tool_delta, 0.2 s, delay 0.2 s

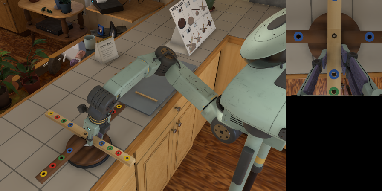R -210 774 673, -26 95 18, 58 0 82, 29. Base. Camera 869, -2 64 77, 100 3 0

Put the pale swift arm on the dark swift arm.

R498500505500500500471
